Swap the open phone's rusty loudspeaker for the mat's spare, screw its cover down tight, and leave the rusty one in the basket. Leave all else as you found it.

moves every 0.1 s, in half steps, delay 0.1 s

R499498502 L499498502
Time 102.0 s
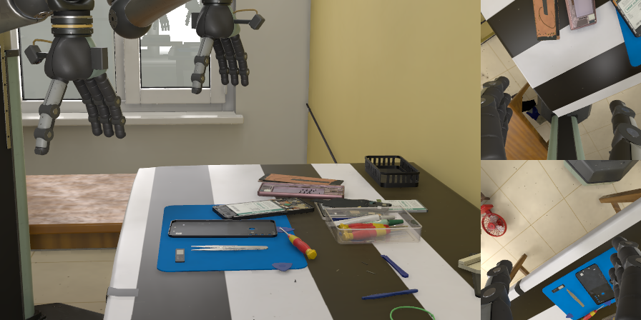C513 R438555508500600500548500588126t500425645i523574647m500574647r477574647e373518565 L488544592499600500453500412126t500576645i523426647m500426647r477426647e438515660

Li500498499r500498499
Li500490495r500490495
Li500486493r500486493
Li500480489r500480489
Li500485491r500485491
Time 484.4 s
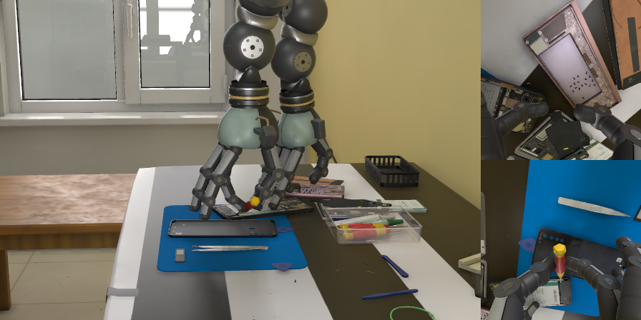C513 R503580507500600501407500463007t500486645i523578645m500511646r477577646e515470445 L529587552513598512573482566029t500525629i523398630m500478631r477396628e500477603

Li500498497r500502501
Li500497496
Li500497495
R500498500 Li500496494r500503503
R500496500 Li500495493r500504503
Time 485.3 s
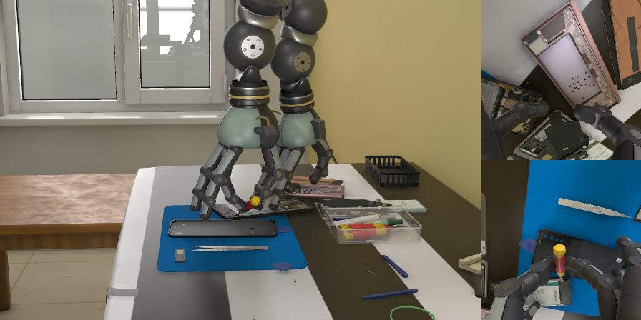C513 R503579507500600501407500463007t500486645i523578645m500511646r477577646e515470444 L529587552514598512573482566029t500525629i523395627m500478631r477397628e500477603

R501488492 Li500494491r500499499
R500480496 Li500494491
R499480497 Li500499499
R498488499498500499500 Li500503503
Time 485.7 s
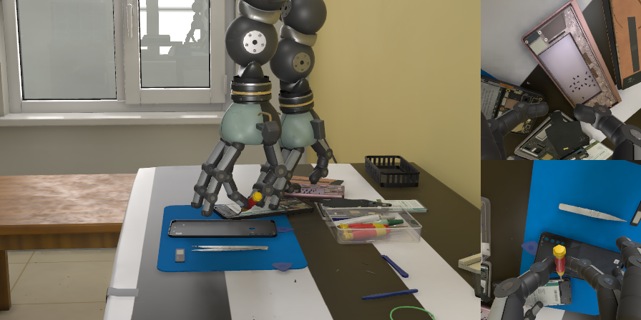C513 R504577505500600501407500463007t500486645i523578645m500511646r477577646e515468442 L529587552514598512573482566029t500525629i523392624m500478631r477396627e500478603

Li500504504r500501501
Li500503503
hold
R504496491 Lt500496500i500503503m500503500r500502502
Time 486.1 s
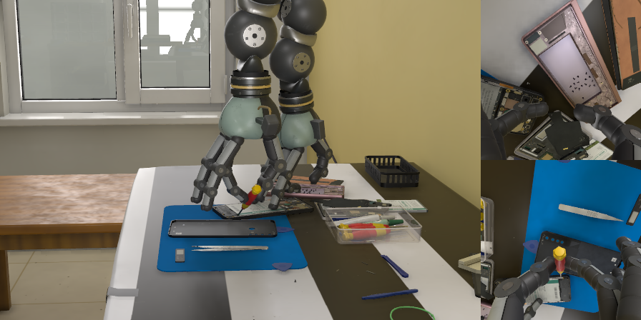C513 R504576505500600500407500463007t500486645i523578645m500511646r477577646e515467443 L529587552514598512572482566029t500525629i523395627m500478631r477396627e500478603

R512490477500502500500 Lt500499499m500502499
R524488460502506501500 Lt500497499i500504504m500505498r500503503
R532492444502508501500 Lt500495498i500508507m500508497r500505505
R537496433500508500500 Lt500494498m500509496r500507506
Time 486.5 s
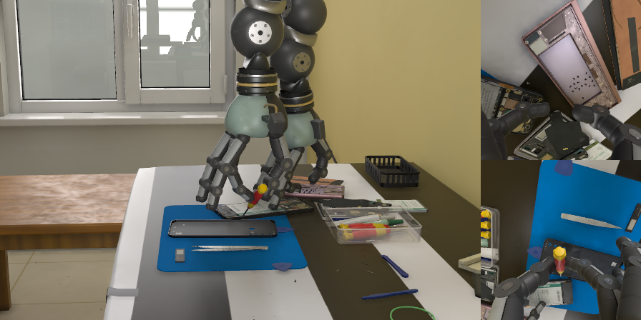C513 R507574501500600500407500464007t500486645i523578645m500511646r477577646e515465437 L529587552514598512572482566025t500523628i523395627m500480630r477396627e500478603

R541500429500510500500e486486442 Lt500494498m500507497r500506505
R537512438500508500500 L497496501t500495499i500506505m500505499r500506505
R529526452500506500500 L496486500503502497500t500502502i500501500m500494504r500500501
R517536466 L487480490503506499500i500499499e508486492
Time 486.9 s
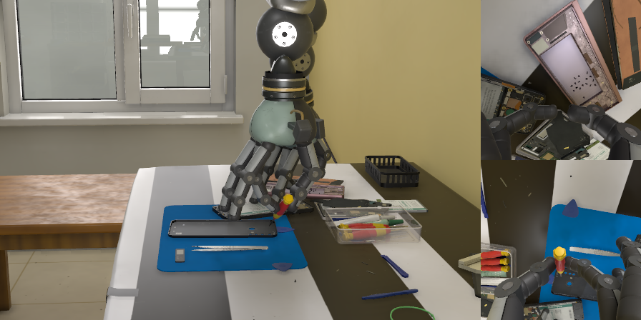C513 R515575486500600501404500470007t500486645i523578645m500511646r477577646e512463424 L529586552513598512573482566010t500517627i523398630m500489626r477399630e500477603

R510532481 L467482475498514504500r500497498e507490490
R503528488499502497500m500492497 L447484460494520508500e504496491
R499524493 L433490448493524512500e505500487
R500520496500500500500 L427492443492528514500
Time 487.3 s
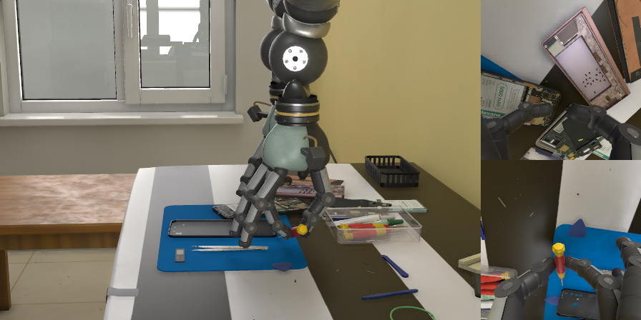C513 R518582481500600500404500472007t500486645i523578645m500511646r477577646e510467421 L523583547511599509579485559019t500519629i523397629m500482630r477397629e501475603

R502518496 L426494440492530514500
R499516497 L430498444493526512500
R499512497 L435502455494518508500
R499508497 L442506467495512507500
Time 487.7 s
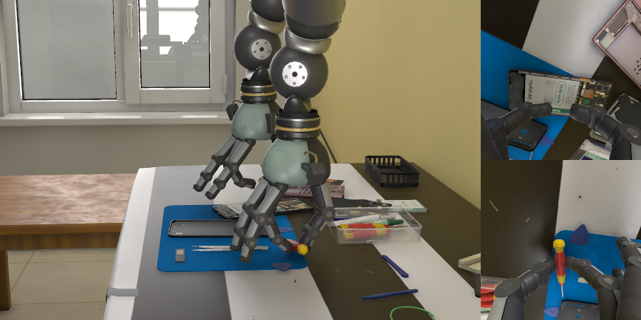C513 R519587480500600500404500472007t500486645i523578645m500511646r477577646e510470421 L507582534503600502591496542020t500520629i523397629m500482630r477398630e502477598

L449510476
L461512485
L470510489
L481506494
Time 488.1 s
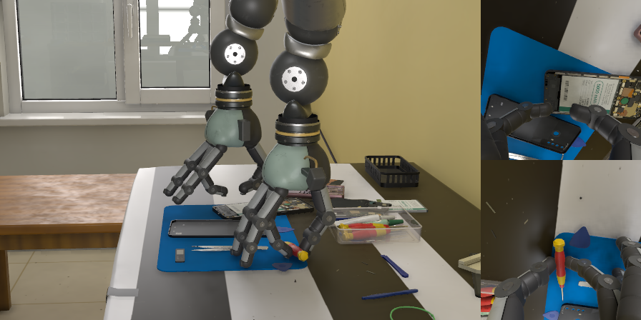C513 R519588480500600500404500472007t500486645i523578645m500511646r477577646e510470421 L496584528500600500593500537020t500520629i523397629m500482630r477398630e502481594

hold
hold
L500498500
hold
hold
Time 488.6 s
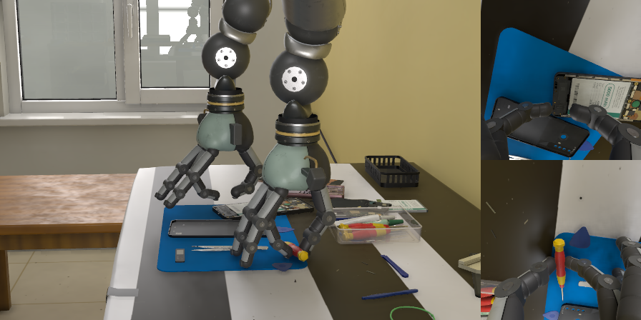C513 R519588480500600500404500472007t500486645i523578645m500511646r477577646e510470421 L494585527500600500593500538020t500520629i523397629m500482630r477398630e502482594

hold
L499500502
hold
hold
L497498501
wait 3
R497502501
hold
R500502500
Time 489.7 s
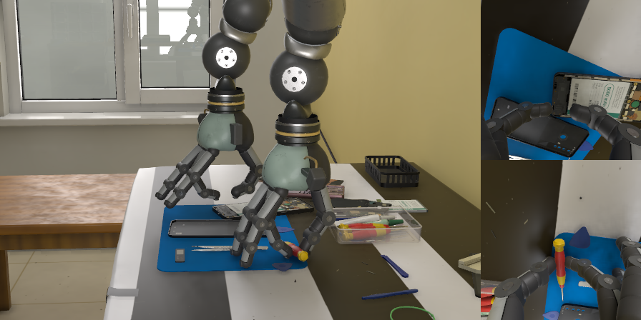C513 R519588480500600500404500472007t500486645i523578645m500511646r477577646e510470421 L494585527500600500593500537020t500520629i523397629m500482630r477398630e502482594

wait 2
Rt500505498m500494498
R497500501t500502499m500498499
Rt500499500m500501500
hold
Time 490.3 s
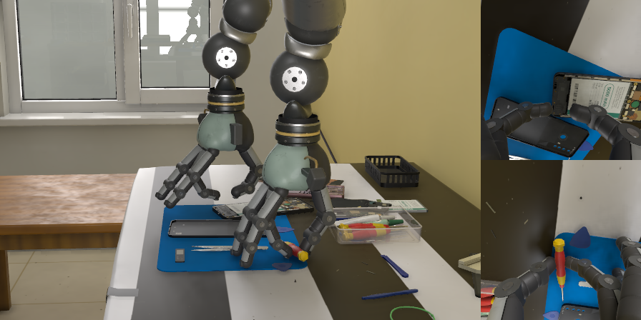C513 R519588480500600500404500472008t500485645i523578645m500511646r477577646e510470421 L494585527500600500593500537020t500520629i523397629m500482630r477398630e502482594

Rt500499500m500501500
Rt500499500m500502501
Rt500498500m500503501
Rm500504501
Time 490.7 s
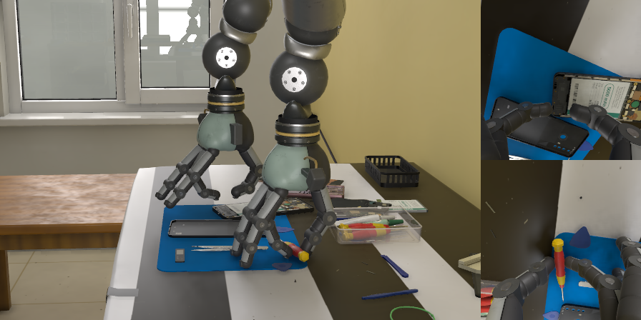C513 R519588480500600500404500472011t500483645i523578645m500512646r477577646e510470422 L494585527500600500593500537020t500520629i523397629m500482630r477398630e502482594

hold
Rm500504501
Rm500504501
Rm500505501
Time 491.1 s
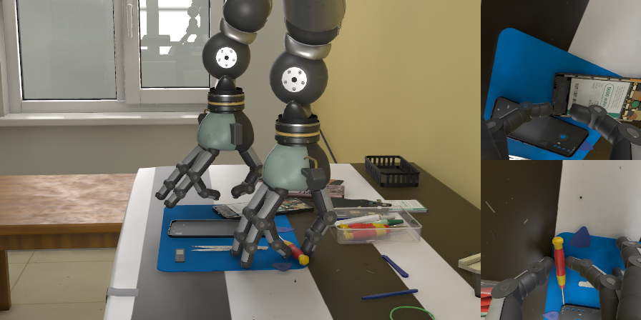C513 R519588480500600500404500472013t500482645i523578645m500513646r477577646e510470422 L494585527500600500593500537020t500520629i523397629m500482630r477398630e502482594

R498498499t500499500m500506501
R498496499m500506501
R500494500
R500492500i500502499m500501500r500502499
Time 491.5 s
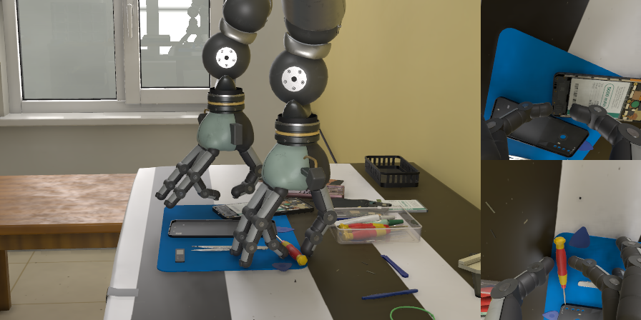C513 R519588480500600500404500472019t500482645i523578645m500518646r477577646e510470421 L494585527500600500593500537020t500520629i523397629m500482630r477398630e502482594

R497488501i500513493m500499500r500513493
R497486501i500516491r500514492
R500480500i500516490r500514492
R500476500i500513491r500512491
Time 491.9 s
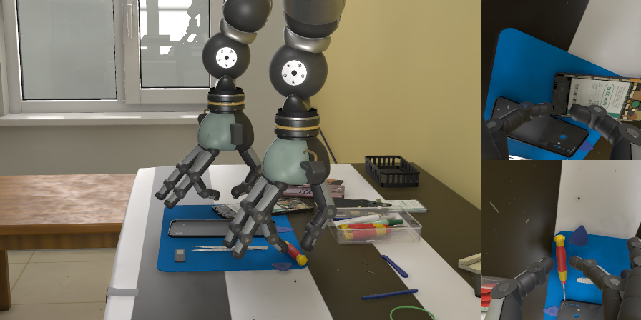C513 R519585480500600500404500472019t500481645i523590639m500518646r477589640e510469421 L494585527500600500593500537020t500520629i523397629m500482630r477398630e502482594

R497482501i500509493r500510492
Ri500506495r500508493
hold
Ri500503497
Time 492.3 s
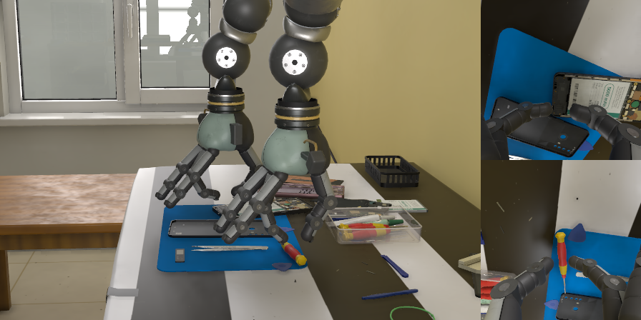C513 R519583480500600500404500472019t500481645i523600632m500518646r477600631e510467420 L494585527500600500593500537020t500520629i523397629m500482630r477398630e502482594

hold
Ri500503497
hold
hold
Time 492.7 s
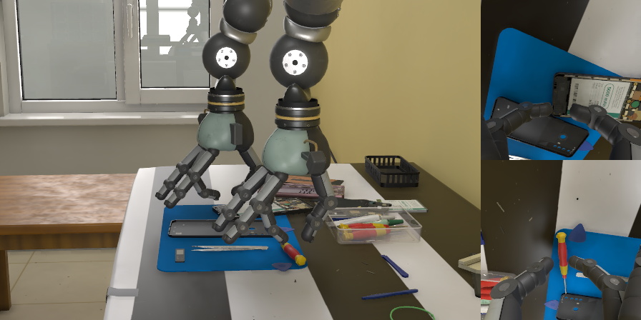C513 R519583480500600500404500472019t500481645i523600631m500518646r477602629e510467420 L494585527500600500593500537020t500520629i523397629m500482630r477398630e502482594

hold
hold
hold
hold
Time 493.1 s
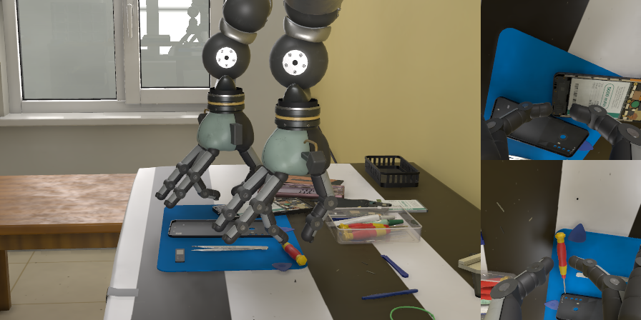C513 R519583480500600500404500472019t500481645i523600631m500518646r477602629e510467420 L494585527500600500593500537020t500520629i523397629m500482630r477398630e502482594

hold
hold
hold
hold
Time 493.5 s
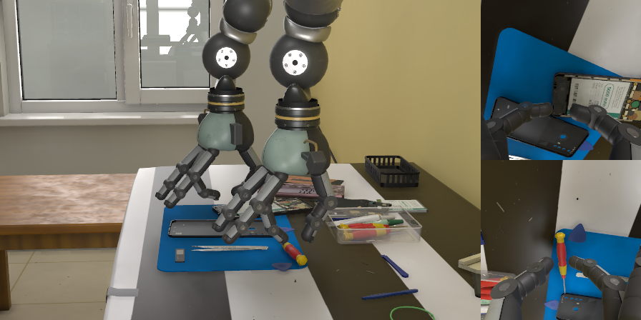C513 R519583480500600500404500472019t500481645i523600631m500518646r477602629e510467420 L494585527500600500593500537020t500520629i523397629m500482630r477398630e502482594

hold
hold
hold
hold
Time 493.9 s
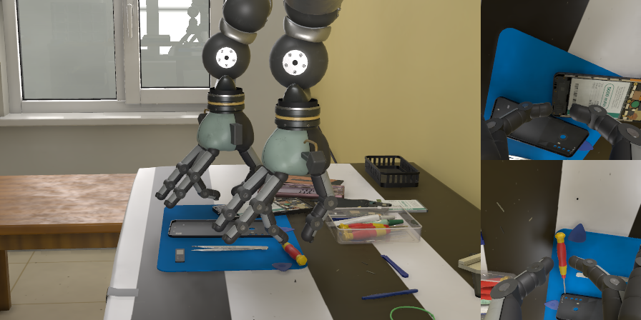C513 R519583480500600500404500472019t500481645i523600631m500518646r477602629e510467420 L494585527500600500593500537020t500520629i523397629m500482630r477398630e502482594

hold
L500508500
L501516498
L499516497499502502500
L498510499
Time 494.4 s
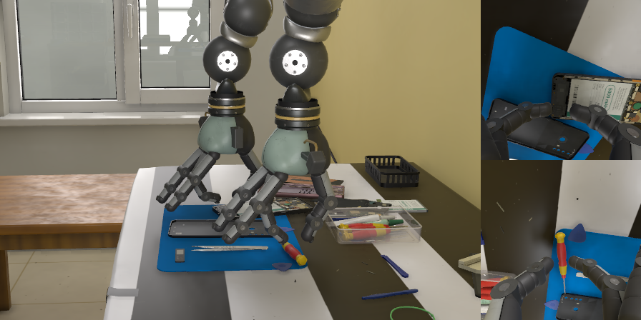C513 R519583480500600500404500472019t500481645i523600631m500518646r477602629e510467420 L494587527500600500593500537020t500520629i523397629m500482630r477398630e502483593

L498506499
hold
hold
L499498502
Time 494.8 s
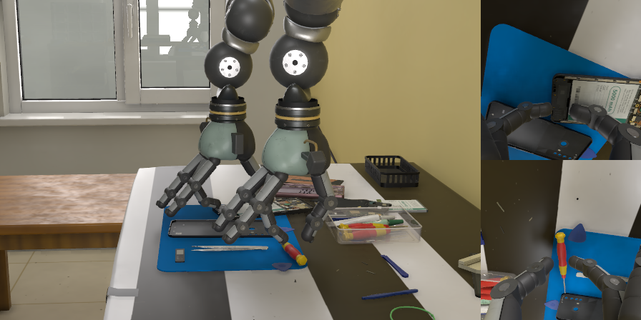C513 R519583480500600500404500472019t500481645i523600631m500518646r477602629e510467420 L494589527499600500593501537020t500520629i523397629m500482630r477398630e502484593

hold
L497502503
L497504503
L497506503
L499504502
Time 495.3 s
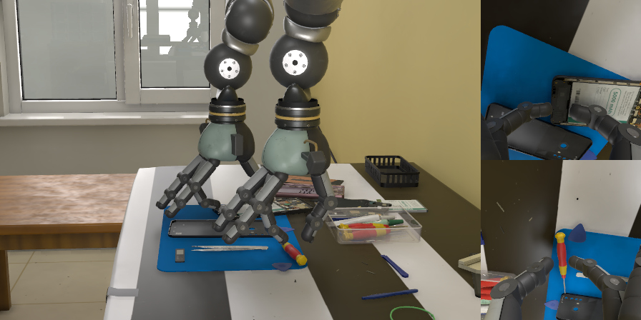C513 R519583480500600500404500472019t500481645i523600631m500518646r477602629e510467420 L494589527499600500593501537020t500520629i523397629m500482630r477398630e501485593

L500502500
L498500499
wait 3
L498500499
hold
L499500502
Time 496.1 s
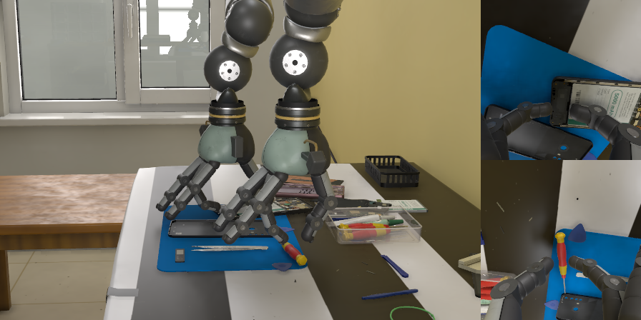C513 R519583480500600500404500472019t500481645i523600631m500518646r477602629e510467420 L494590527499600500593501537020t500520629i523397629m500482630r477398630e501485593

hold
hold
L498500499
L498502499
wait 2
Lt500498501m500501500
L497500501t500495500m500505500
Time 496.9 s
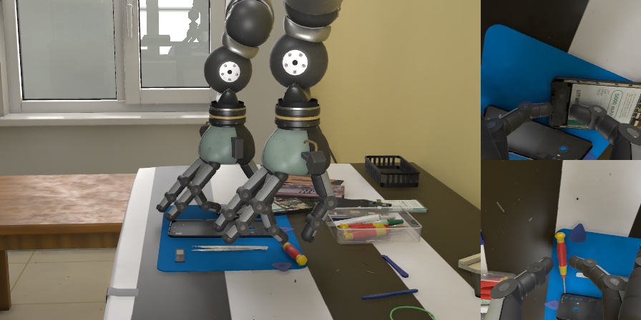C513 R519583480500600500404500472019t500481645i523600631m500518646r477602629e510467420 L494590527499600500593501537019t500519628i523397629m500482630r477398630e501485593

hold
Lt500496500m500505500
Lt500497501m500499500
Lt500501500i500501501m500503499
Li500505504m500504498r500502502
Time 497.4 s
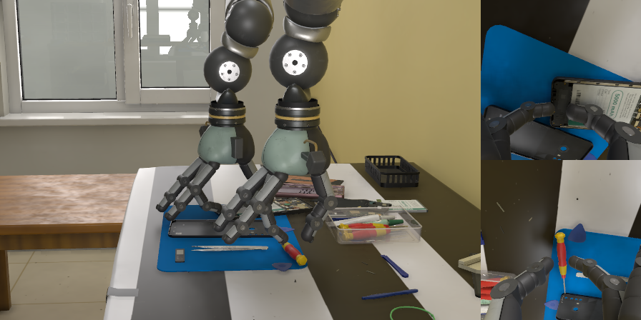C513 R519583480500600500404500472019t500481645i523600631m500518646r477602629e510467420 L494590527499600500593501537013t500515629i523397629m500484631r477398630e501485593

Lt500500499i500506505m500505498r500504503
Li500506505r500504504
L500498500i500506504
Li500506504r500505503
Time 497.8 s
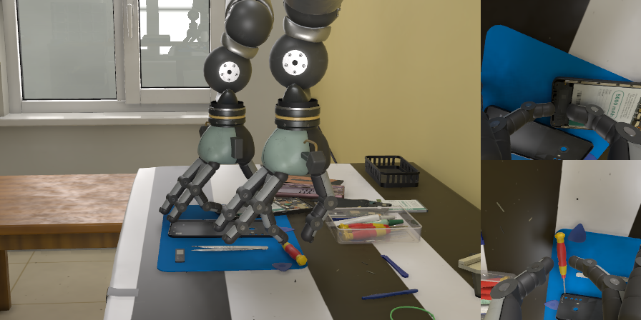C513 R519583480500600500404500472019t500481645i523600631m500518646r477602629e510467420 L494590527499600500593501537013t500516628i523403634m500485631r477402633e501485593

hold
Li500502502r500504503
Lr500503502
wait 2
Rt500496500m500503500 L497484501
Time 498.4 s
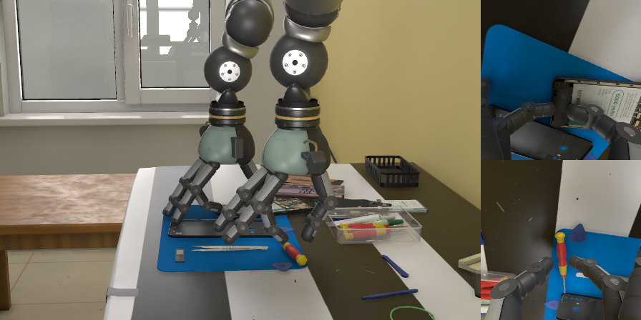C513 R519583480500600500404500472019t500481645i523600631m500518646r477602629e510467420 L494590527499600500593501537013t500516628i523408638m500485631r477409638e501485593

Rt500493500m500507500 L497468501
Rt500493500 L497460501e508472501
L501460503500498500500
Rt500497500 L511474509501496498500
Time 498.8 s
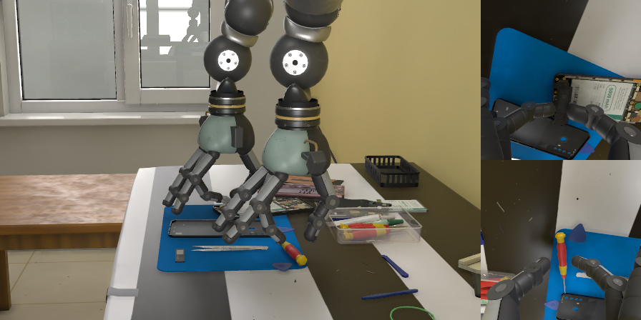C513 R519583480500600500404500472029t500476645i523600631m500523646r477602629e510467420 L494585527499600499593501537013t500516628i523408638m500486631r477409638e502482594

L525488517503492497500
L540494528505486493500
L550492535506484492500
L554492541506482492500
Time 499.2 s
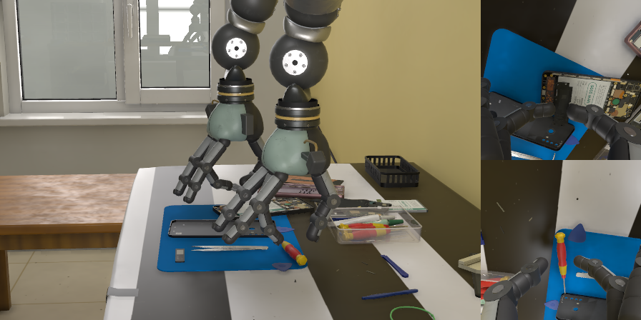C513 R519583480500600500404500472033t500474645i523600631m500525646r477602629e510467420 L500581531502600501591498542013t500516628i523408638m500486631r477409638e502478596

L554494541507482490500
L554494541507482490500
R499498502500502500500 L554492541507482490500
R495496507500508500500 L557492540505482489500
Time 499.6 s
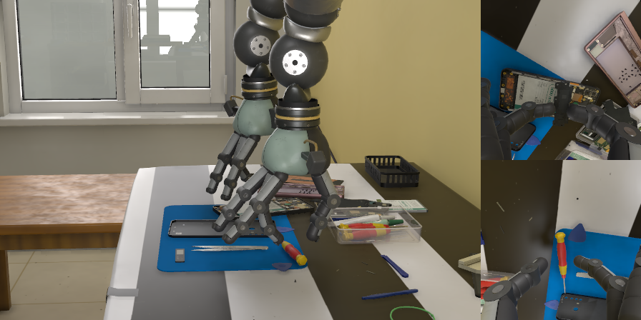C513 R519583480500600500404500472033t500473645i523600631m500525646r477602629e510467420 L514580541509599507582489555013t500516628i523408638m500486631r477409638e501475601

R491494516500514500500 L556494537505484489500e501484509
R485490524500520500500 L547502533506486492500
R483488530500528500500 L535510526505488493500
R481488535500534500500 L518520514
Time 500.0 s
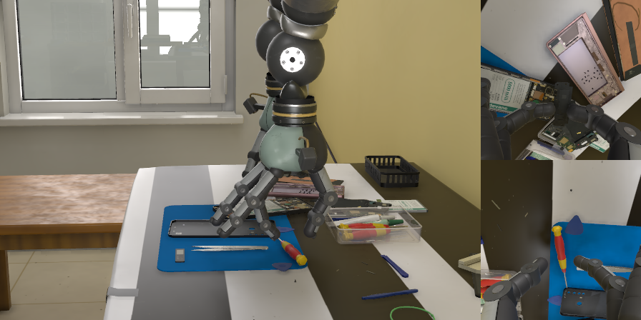C513 R517582483500600500402500482033t500473645i523600631m500525646r477602629e510468422 L524580548514598512575482563013t500516628i523408638m500486631r477409638e501473602

R479486539501536498500 L506526507
R478484541501536498500e509502534 L501522503
R478486541500536500500e509502534 L499514502
R479486539500536500500 L499508502
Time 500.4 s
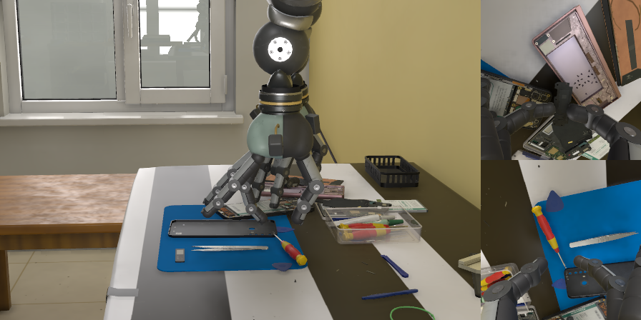C513 R513578492500600501401500512033t500473645i523600631m500525646r477602629e512469429 L527585550515598513573480565013t500516628i523408637m500486631r477409637e501476602

R478486541500538500500
R478486541500536500500
R478486541500536500500
R478488541500538500500
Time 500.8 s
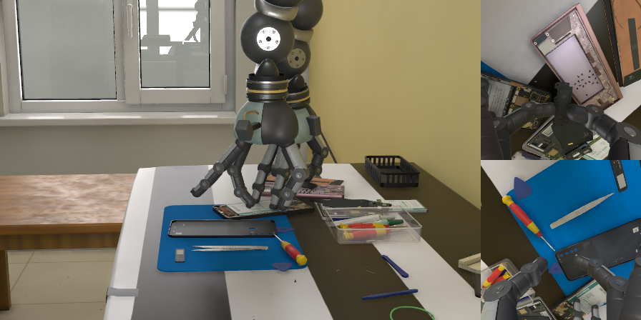C513 R508576501500600500408500539033t500473645i523600631m500525646r477602629e513472436 L528585550514598512574482565013t500516628i523407637m500486631r477408637e501476602

R477492543500538500500
R476494546500538500500e507492549
R476496546500536500500e507486555
R476498546500536500500e502502551
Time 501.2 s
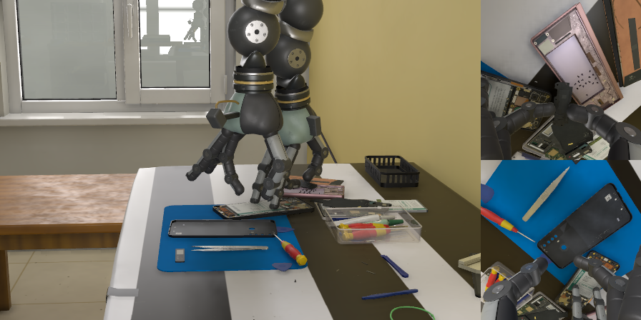C513 R504574509500600500420500560033t500473645i523600631m500525646r477602629e514472444 L528585550514598512574482565013t500516628i523407637m500486631r477408637e501476602

R476500546500538500500e500504550
R477500544501536498500e501490555 L496502498
R477500544501536498500e498496551
R476502542500532500500
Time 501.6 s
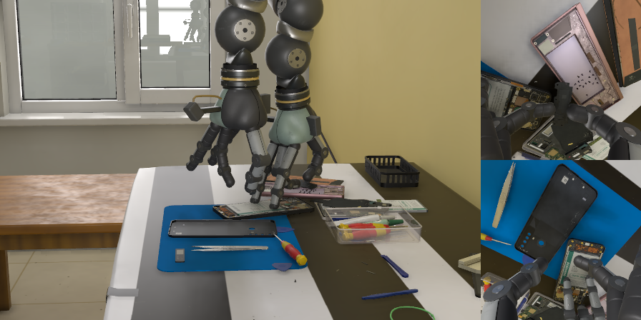C513 R499574520500600500440500580033t500473645i523600631m500525646r477602629e515471456 L528585550514598512574482565013t500516628i523407637m500486631r477408637e501476602

R477508538500528500500
R482512532500524500500
R485516524502518501500
R492518514503510499500
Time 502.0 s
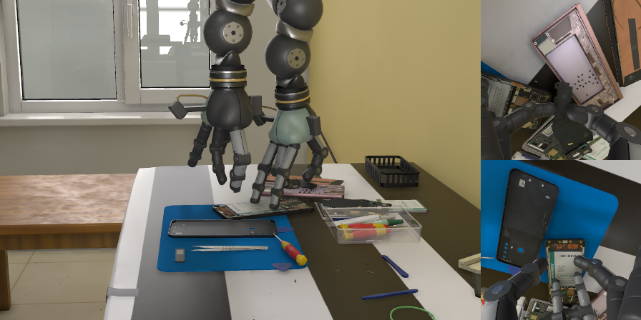C513 R494576528500600500459500591033t500473645i523600631m500525646r477602629e513475465 L528585550514598512574482565013t500516628i523407637m500486631r477408637e501476602

R496520505501504498500
R498514499
hold
hold
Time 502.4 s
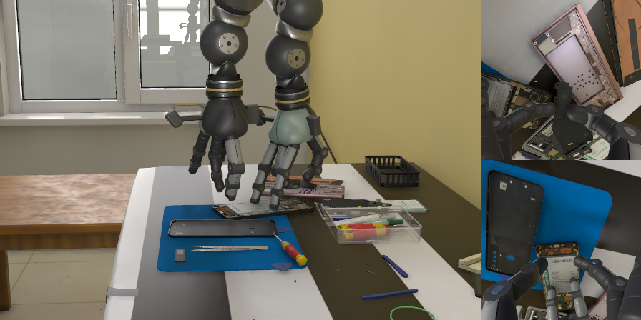C513 R493580530500600500463500593033t500473645i523600631m500525646r477602629e512478467 L527585550514598512574482565013t500516628i523407637m500486631r477408637e501476602

hold
hold
R501510498
R501520498
R501520498
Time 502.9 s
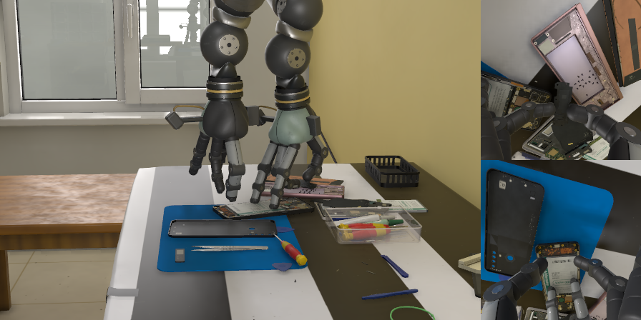C513 R494581530500600500463500593033t500473645i523600631m500525646r477602629e512478467 L527585550514598512574482565013t500516628i523407637m500486631r477408637e501476602

R501514498
R499506497500502500500
hold
R498498499
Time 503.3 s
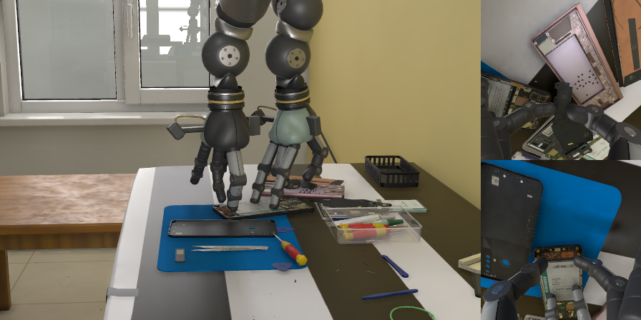C513 R494585530500600500464500593033t500473645i523600631m500525646r477602629e511481467 L527585550514598512574482565013t500516628i523407637m500486631r477408637e501476602

hold
R498500499
R497506497
R498514495500498500500
R499514497
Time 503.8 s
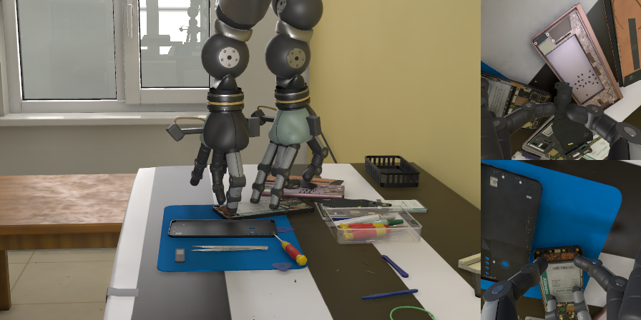C513 R494586530500600500464500593033t500473645i523600631m500525646r477602629e511481467 L527585550514598512574482565013t500516628i523407637m500486631r477408637e501476602

R498508499
R499506497m500502501
hold
Rm500503502 Lt500498499i500502501m500502499
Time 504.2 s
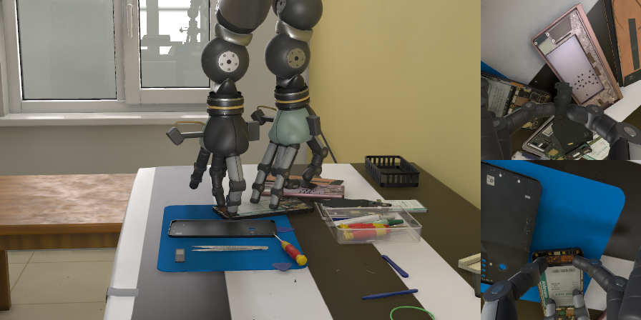C513 R494587530500600500463500593032t500473645i523600631m500523645r477602629e511482467 L527585550514598512573481565013t500516628i523407637m500486631r477408637e501476602

hold
Rm500504502
Rt500502500i500503498m500502502
Rt500505500m500498502
Rm500497501
Rt500503499i500501499m500498500
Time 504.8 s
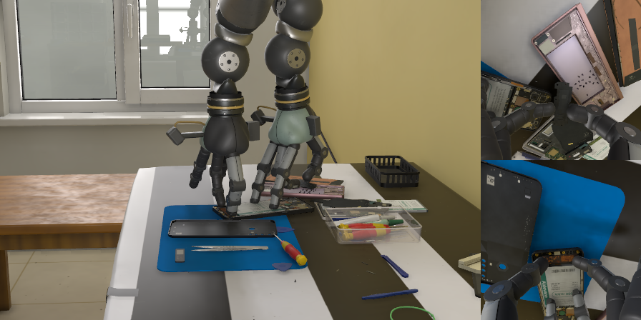C513 R494587530500600501463499593030t500475645i523601630m500523646r477602629e511482466 L527585550514598512573481565013t500516628i523407637m500486631r477408637e501476602

Rt500508497i500497503m500491497r500497503
Rt500512496i500494505m500483495r500494505
Rt500513496i500494505m500484495r500494505
Ri500494505r500494505
